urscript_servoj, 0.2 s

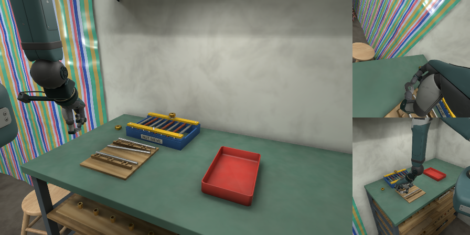R joints -4 46 131 -34 -3, 498 44 100, 1 -3 -100, 99 11 0, 12, tips 18 27 107, 18 65 108, 6 44 65. Torso joints 765. Base. Camera -112 -331 393, 93 8 -36, 9 -100 0
servoj([-0.0703, 0.7945, 2.2900, -0.5937, -0.0526])
rq_move(222)
set_thumb([0.018, 0.027, 0.107])
set_index([0.018, 0.065, 0.108])
set_middle([0.006, 0.044, 0.065])
set_torso([0.765])
set_base([0.000, 0.000, 0.0000])

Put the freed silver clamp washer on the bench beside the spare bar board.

servoj([-0.1508, 0.8706, 2.2981, -0.6754, -0.0513])
rq_move(255)
set_thumb([0.017, 0.030, 0.105])
set_index([0.018, 0.060, 0.106])
set_base([0.000, 0.000, 0.0003])
